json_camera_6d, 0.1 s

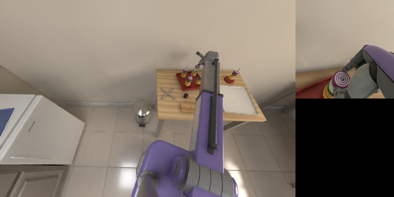R 453 -297 958, -21 35 91, 65 -65 40, 16, tips 15 20 122, 15 69 123, 6 33 76, -8 29 69, -17 31 61. Base. Camera 810, 0 -52 -85
{"arm": {"position": [0.453, -0.297, 0.958], "rotation": [-0.728, -0.679, 0.093, 0.653, -0.646, 0.395], "gripper": 0.016, "thumb": [0.015, 0.020, 0.122], "index": [0.015, 0.069, 0.123], "middle": [0.006, 0.033, 0.076], "ring": [-0.008, 0.029, 0.069], "little": [-0.017, 0.031, 0.061]}, "base": [0.000, 0.000, 0.000]}

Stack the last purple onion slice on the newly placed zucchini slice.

{"arm": {"position": [0.453, -0.286, 0.977], "rotation": [-0.727, -0.680, 0.092, 0.653, -0.646, 0.395], "gripper": 0.001, "thumb": [0.015, 0.028, 0.121], "index": [0.015, 0.062, 0.122], "middle": [0.006, 0.033, 0.077], "ring": [-0.008, 0.029, 0.068], "little": [-0.017, 0.031, 0.061]}, "base": [0.000, 0.000, 0.000]}
